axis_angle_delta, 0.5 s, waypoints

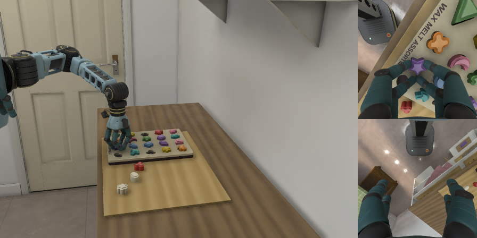R 283 -37 1220, 0 0 -100, 0 100 0, 112, tips 19 -66 131, 19 66 131, -19 66 131, -19 -66 131. L 283 459 944, 0 0 -100, 18 98 0, 20, tips 19 19 131, 19 -18 131, -19 -9 130, -19 5 129. Base. Camera 1051 -463 1513, -45 82 -36, 87 48 2

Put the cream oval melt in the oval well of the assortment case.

right position: 0.0 0.0 0.0
left position: 0.9 -0.7 1.7; rotation: -0.04 -0.01 -1.00 1.5; gripper: 2.6; thumb: 0.0 0.2 0.0; index: 0.0 -0.3 0.0; middle: 0.0 -1.0 0.1; ring: 0.0 1.4 0.1
base: 0.0 0.0 0.0
